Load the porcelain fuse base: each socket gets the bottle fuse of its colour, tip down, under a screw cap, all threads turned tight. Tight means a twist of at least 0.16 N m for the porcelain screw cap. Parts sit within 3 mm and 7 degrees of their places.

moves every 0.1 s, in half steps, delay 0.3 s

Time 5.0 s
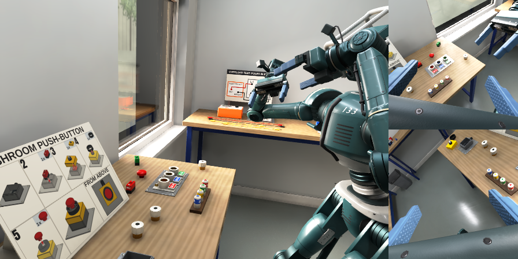C514 R565541506466556425425532558110e581565598 L570516462445547569583531546110e598547374

hold
B501500496
B503499486
B506499471
B509498457
B511497446
B513496437
B514496430
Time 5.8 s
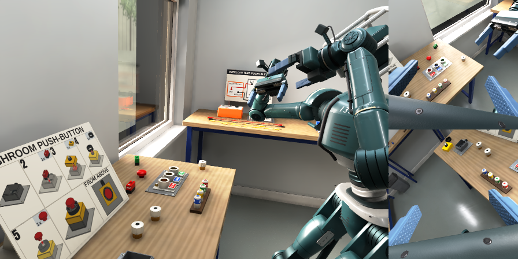C514 R564541513460556427430532563110e588565604 L565516469450547573587531539110e587547380

B515496427
B515497427
B515497429
B513497434
B511497443
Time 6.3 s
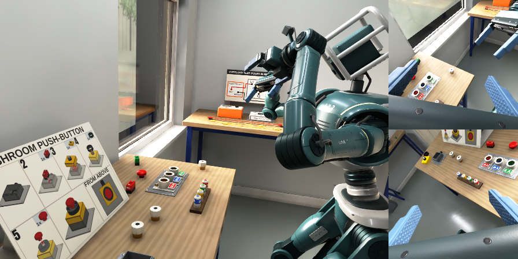C514 R565541538443556440448532579110e611565620 L554516495471547583594531516110e553547403

B509497454
B507498467
B504499481
hold
hold
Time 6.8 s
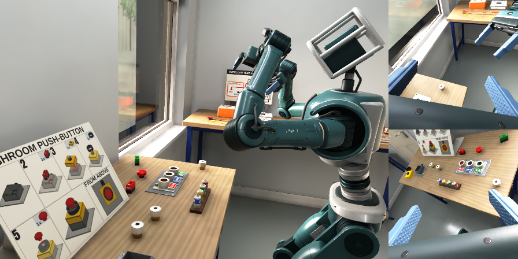C514 R570541557432556452465532588110e631565628 L551516516488547588595531497110e531547426

hold
hold
hold
L498502500
L487512499499494494500
L467532497495482485500
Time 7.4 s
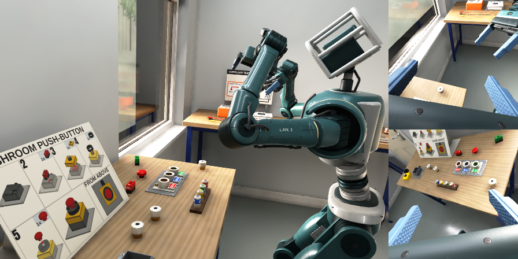C514 R571541557432556453466532588110e632565628 L551516517488547588595531496110e530547428

L441562493490468474500
L418590481488456464500
L403620468484444456500
L401644452481432453500
L407662433477426454500
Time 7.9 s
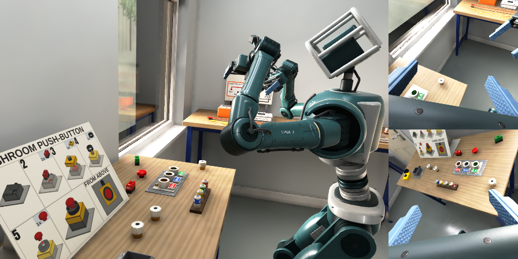C514 R571541557432556453466532588110e632565628 L539528515479555581598513516110e533552421

L421672413474422457500
L440672397473422461500
L460660386472426467500
L480640384474432473500
L495616393475442481500
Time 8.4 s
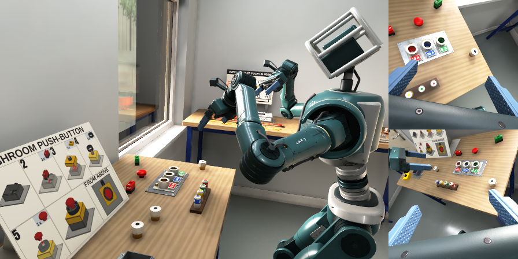C514 R571541557432556453466532588110e632565628 L517572496463581546564487575110e545560404

L502588409477454489500
L505560431482468494500
L505534458491480496500
L502514483495492497500
hold
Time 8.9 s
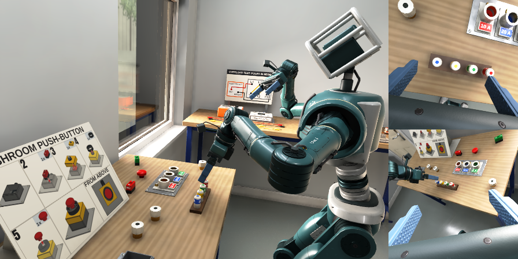C514 R571541557432556453466532588110e632565628 L514600470463593509519498598110e556558393

L500498502
hold
hold
hold
L496504499500500500460
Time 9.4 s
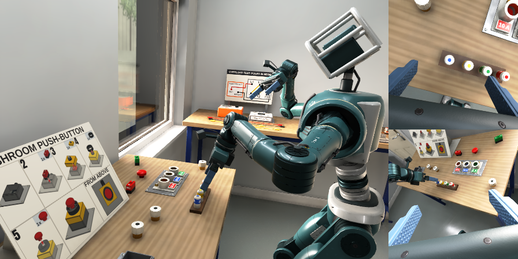C514 R571541557432556453466532588110e632565628 L515602467464593505516500599110e556558393

L489510498500500500460
L487516499500500500460
L485518497500500500460
L485520497500500500460
L487520497500500500460
L487518497500500500465
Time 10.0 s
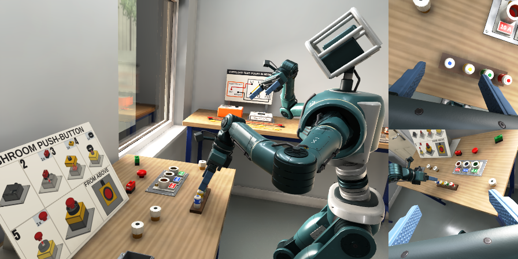C514 R571541557432556453466532588110e632565628 L512605467464593505516500599078e556559393

L487514499
L492518500
L496522499
L498524498
L498526500
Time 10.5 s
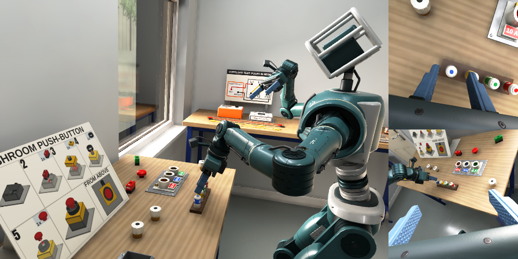C514 R571541557432556453466532588110e632565628 L509610467464593506516500599036e556560393

L500528500
L500528500500500502478
L500520500
L500510500
L500504500
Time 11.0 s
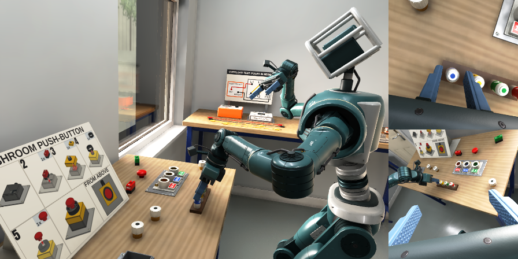C514 R571541557432556453466532588110e632565628 L509617466464593506515500599031e556562393

hold
L500504500500500498491
hold
hold
L500480500
L500452500
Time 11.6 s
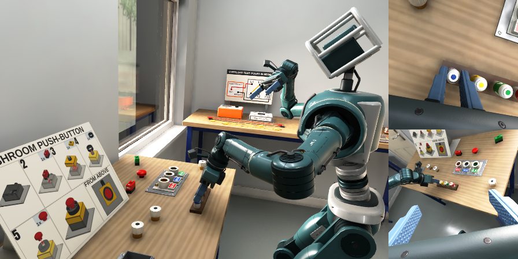C514 R571541557432556453466532588110e632565628 L509618466464593506515500599020e556562393

L497424507500502500500
L492416520500504500500
L478442550500510500500
L466476577500514500500
L461496593500518500500
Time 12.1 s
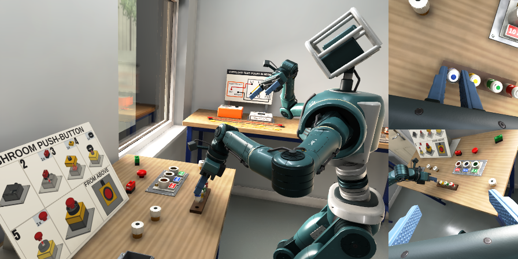C514 R571541557432556453466532588110e632565628 L508606467464593506516500599020e554561395

L460500597500518500500
L462500597500518500500
L462502595500518500500
L461504593500520502500
L464508588502518502500
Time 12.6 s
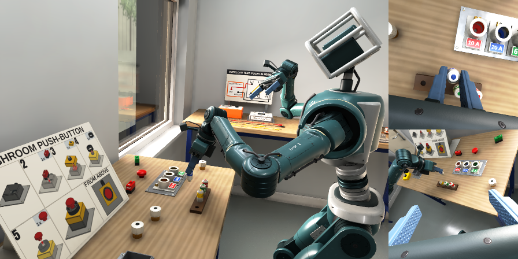C514 R571541557432556453466532588110e632565628 L499601489466593511531500595020e539572417

L470510570502514502500
L480510548500510502500
L489506525
hold
hold
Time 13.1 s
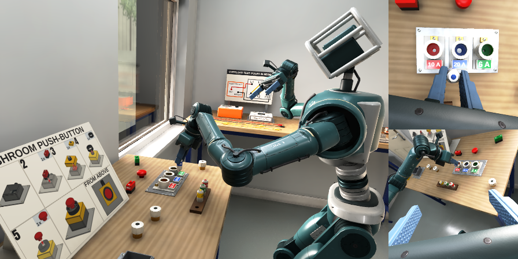C514 R571541557432556453466532588110e632565628 L490602511468593516545500589020e532574436

hold
hold
L483504508
L467510516
L463518518
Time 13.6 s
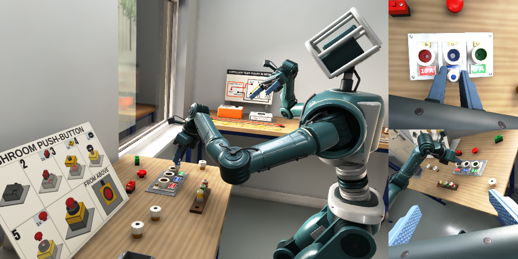C514 R571541557432556453466532588110e632565628 L489603513467593517546500589020e532575437

L469522515
L479526509
L493530504
L500532500
L500530500
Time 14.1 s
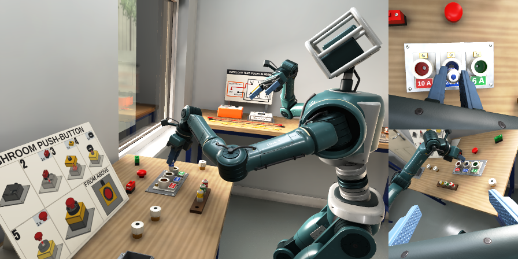C514 R571541557432556453466532588110e632565628 L481607517468593517546500589020e531575442

L500524500
L500518500
L500514500
L502512500
hold
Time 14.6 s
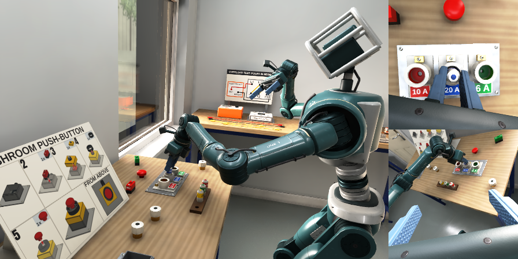C514 R571541557432556453466532588110e632565628 L481614517467593517546500589020e532578442

hold
hold
L500504498500500498514
hold
hold
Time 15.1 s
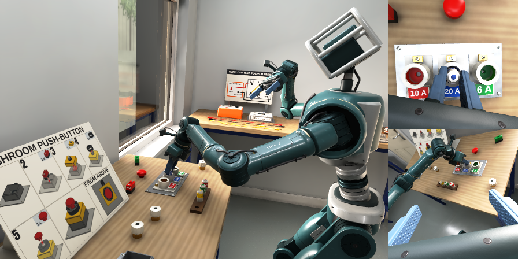C514 R571541557432556453466532588110e632565628 L481615517467593517546500589020e532578442

hold
L502486500
L502462500
L517450486
L547458463500496500500
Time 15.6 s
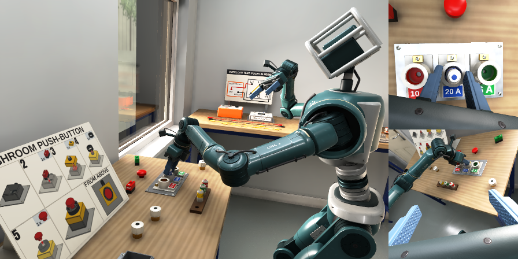C514 R571541557432556453466532588110e632565628 L481615517468593517546500589034e532578441

L567474444500494500500
L578486436500494500500
L581494433500492500500
L581498433500492498500
L582498435500494498500
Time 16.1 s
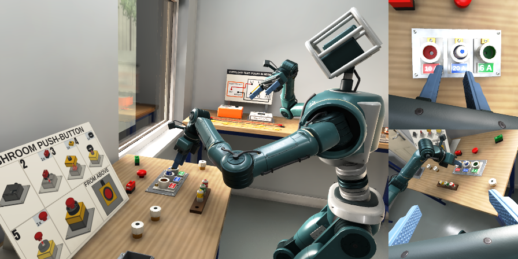C514 R571541557432556453466532588110e632565628 L494606506466593516543500590034e535576429

L580498435500494498500
L571498443500494498500
L554498455500496500500
L533500474500496500500
L514500489500498498500
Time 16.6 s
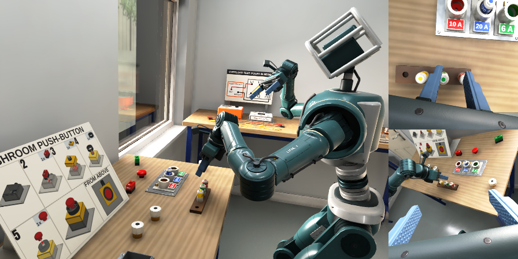C514 R571541557432556453466532588110e632565628 L515605489465593514537500593034e544572409

L503500497
hold
hold
L487512505
L475526510
L475536510
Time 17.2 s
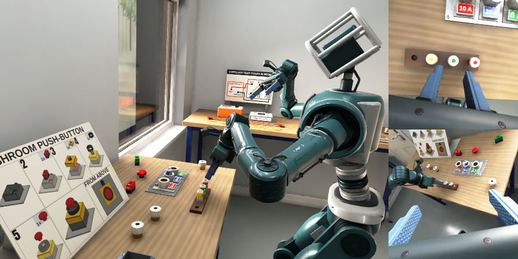C514 R571541557432556453466532588110e632565628 L519605486466593513536500593034e546570405

L479540507
L487540505
L495534503
L500524500
L502514500500500500479
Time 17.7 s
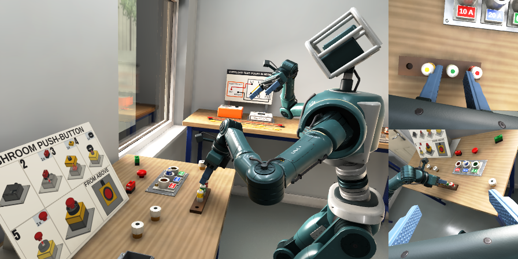C514 R571541557432556453466532588110e632565628 L514613488466593513536500593034e546574407

L500508500
L500506500
L500504500
hold
hold
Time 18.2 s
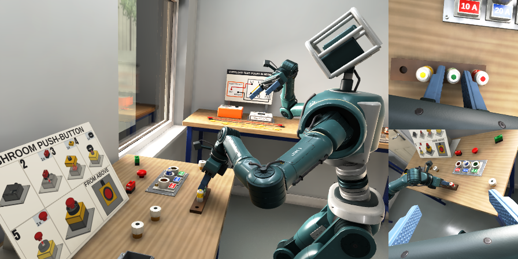C514 R571541557432556453466532588110e632565628 L514618488466593513536500593021e547575407

L500504500500500500491
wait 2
L500476500
L498446502
L493420514500502500500
L484416530500504500500
L468446558500510500500
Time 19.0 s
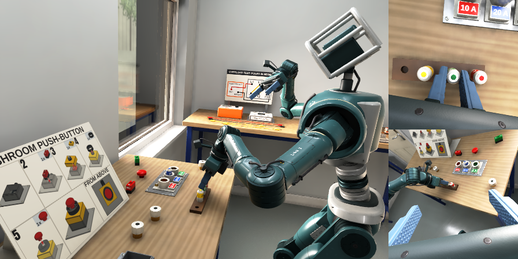C514 R570541557432556453466532588110e632565628 L513612488465593513536500593020e546574407

L453480584500514500500
L447498596500514500500
L448502598500514500500
L448504598500516502500
L449506593500516502500
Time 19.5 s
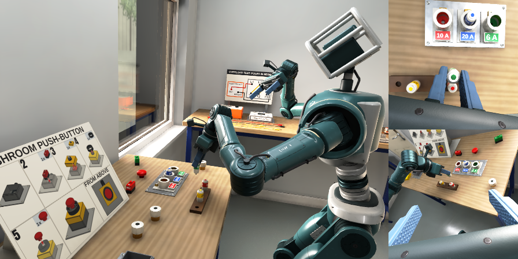C514 R570541557432556453466532588110e632565628 L504601505468593516544500590020e535575426

L459510575500512502500
L471512554502508502500
L483506526
L493502508
hold
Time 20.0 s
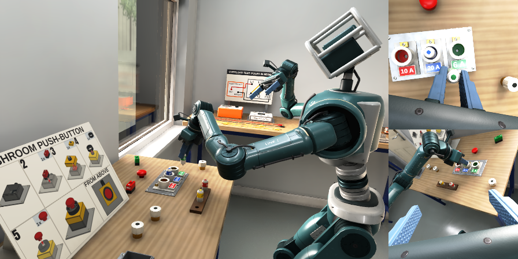C514 R571541557432556453466532588110e632565628 L493602527469593520555500584020e530575447

hold
L486506509
L469512519
L466518524
L469522519
L482526510
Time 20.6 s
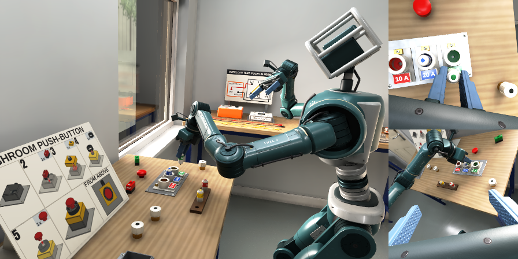C514 R571541557432556453466532588110e632565628 L490603529469593521555500583020e530575450

L493530504
L500534500
L500532500
L500524500
L500516500
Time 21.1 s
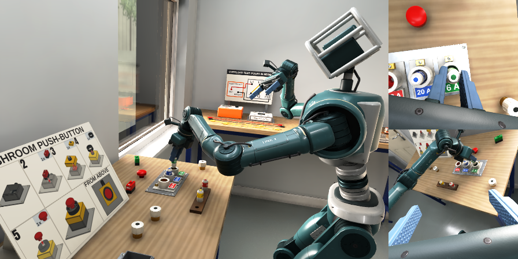C514 R571541557432556453466532588110e632565628 L484610532469593521555500583020e531577453

L502514500
L502510500
L500504500
L500504500
hold
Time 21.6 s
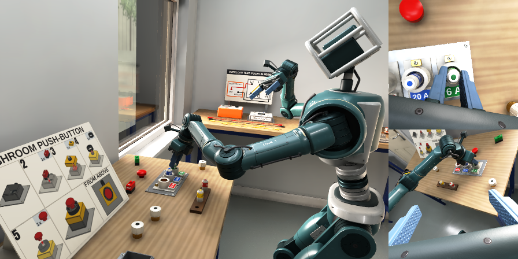C514 R571541557432556453466532588110e632565628 L485616532469593521555500583020e531579453

hold
L500504500498500500515
hold
hold
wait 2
L500500500
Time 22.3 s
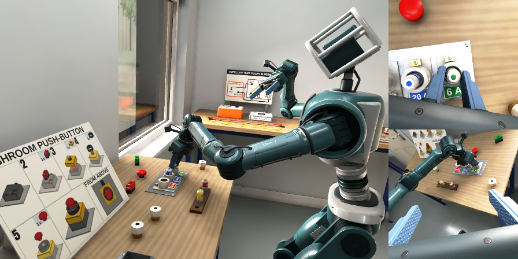C514 R571541557432556453466532588110e632565628 L485616532469593520555501583034e531579453

L500486500
L502460498
L518448482
L545456455502496500500
L565474434500494498500
L574488426500494498500
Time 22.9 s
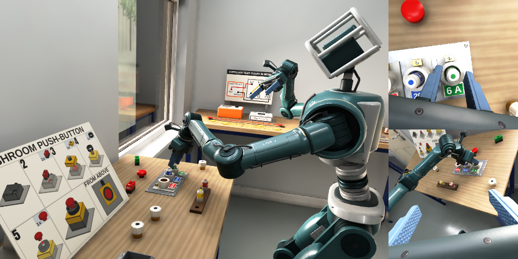C514 R571541557432556453466532588110e632565628 L485611532469593520555500583035e531576452

L577496423500494498500
L579498423500494498500
L577498423500494500500
L577498423500492500500
L569498433500494498500
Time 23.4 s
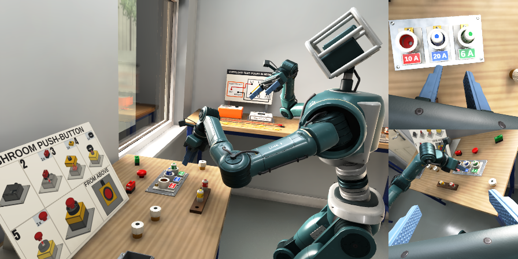C514 R571541557432556453466532588110e632565628 L503606514468593519551500586035e535578430

L552498449498496498500
L532500468
L513502487500498498500
hold
L500500500
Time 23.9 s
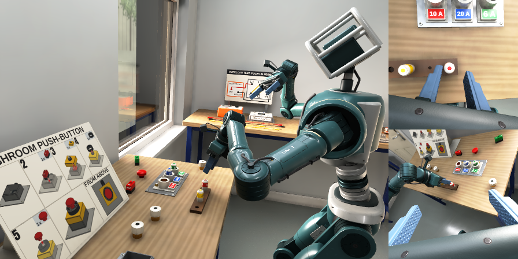C514 R571541557432556453466532588110e632565628 L521605497467593517546500589035e541575415

hold
L495506503
L483518508
L476530511
L478538511
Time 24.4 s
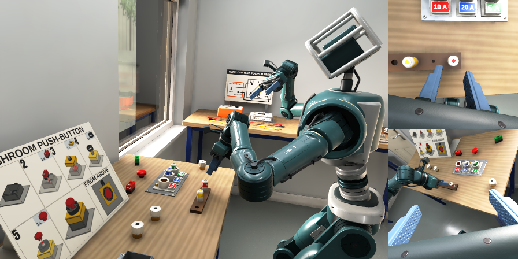C514 R571541557432556453466532588110e632565628 L521605496467593517546500589035e541575415

L483540508
L491538504
L498530502
L500518500
L500510500500500500478
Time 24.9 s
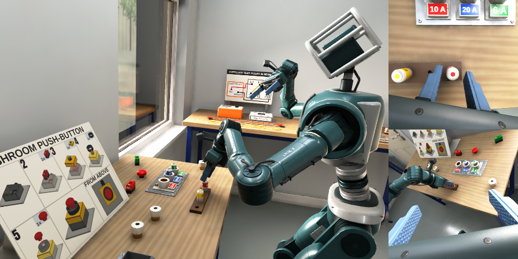C514 R571541557432556453466532588110e632565628 L516615499468593517546500589035e542579416

L500508498
hold
L500502500
hold
L500502500500500500492
